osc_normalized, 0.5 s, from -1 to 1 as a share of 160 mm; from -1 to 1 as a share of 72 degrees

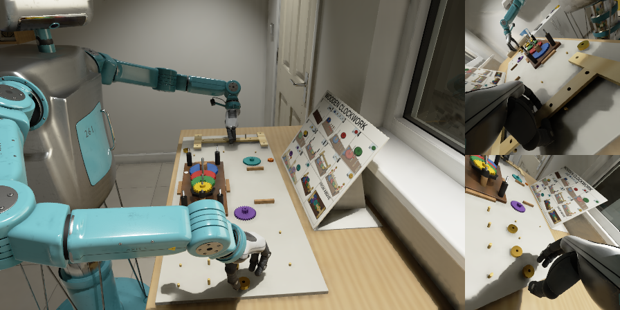R 532 -401 52, 1 0 -100, 76 65 0, 40, tips 15 20 124, 24 74 125, 7 74 126. L 545 344 11, 0 0 -100, -1 100 0, 10, tips 17 -28 106, 18 -64 108, 7 -44 67. Base. Camera 480 -863 564, 5 89 -45, 100 -6 -1

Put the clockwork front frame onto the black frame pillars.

[0.000, 0.000, 0.000, 0.000, 0.000, 0.000, 0.17, 0.000, 0.000, 0.000, 0.000, 0.000, 0.000, 0.000, 0.000, 0.000, -0.001, 0.000, 0.043, 0.000, 0.000, 0.000, 1.00, 0.006, 0.005, 0.002, 0.000, 0.000, 0.000, 0.000, -0.003, -0.017, 0.000, 0.000, 0.000]
